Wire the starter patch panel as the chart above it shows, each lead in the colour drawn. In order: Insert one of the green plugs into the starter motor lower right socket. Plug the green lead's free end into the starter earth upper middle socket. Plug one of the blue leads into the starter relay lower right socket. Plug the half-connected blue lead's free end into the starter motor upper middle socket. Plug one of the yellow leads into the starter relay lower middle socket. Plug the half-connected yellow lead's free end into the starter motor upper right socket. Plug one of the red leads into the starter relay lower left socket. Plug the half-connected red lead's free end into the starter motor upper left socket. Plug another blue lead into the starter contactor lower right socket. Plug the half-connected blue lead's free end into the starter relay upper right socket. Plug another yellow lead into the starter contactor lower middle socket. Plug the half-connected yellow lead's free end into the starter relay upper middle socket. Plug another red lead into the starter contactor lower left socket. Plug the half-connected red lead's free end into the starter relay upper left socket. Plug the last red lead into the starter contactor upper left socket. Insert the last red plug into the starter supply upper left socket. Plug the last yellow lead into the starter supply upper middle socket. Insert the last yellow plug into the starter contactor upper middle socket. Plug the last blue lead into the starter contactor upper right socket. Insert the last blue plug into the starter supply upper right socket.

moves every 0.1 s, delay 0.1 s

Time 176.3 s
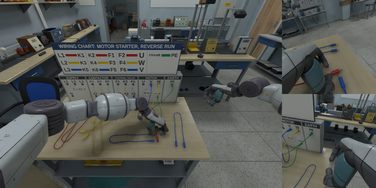C538 R600629390458591503509500600012t524535633i526581635m508554593e661560257 L523680361502595469400500493012t524465633i526419636m509445593e407590322 E500538

hold
hold
L501502496500499500500
L501505491
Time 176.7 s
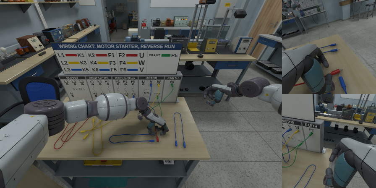C538 R600629390458591503509500600012t524535633i526581635m508554593e661560257 L523680361502595469400500493012t524465633i526419636m509445593e407590322 E500538

L501509490500498500500
L500511493
L500511497e500502499
L500508499
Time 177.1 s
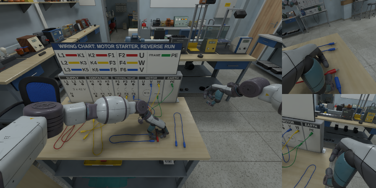C538 R600629390458591503509500600012t524535633i526581635m508554593e661560257 L523684358503595469400500491012t524465633i526419636m509445593e406592321 E500538

L500504500
hold
L500501500
hold
Li500500499
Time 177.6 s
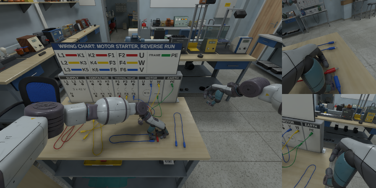C538 R600629390458591503509500600012t524535633i526581635m508554593e661560257 L523685358503595469400500491012t524465633i526419635m509445593e407592321 E500538

L500502500
L500504500
L500505500t500500501
L500500500i500500501
Lt499500502
hold
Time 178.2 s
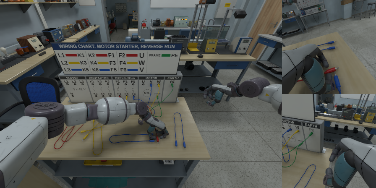C538 R600629390458591503509501600012t524535633i526581635m508554593e661560257 L523685358503595469400500491012t525464633i526419635m509445593e407592321 E500538

Lt499501501
hold
hold
L500502499
Lt499501501
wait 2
Lt500498500i501504500
Lt500496500i500505500
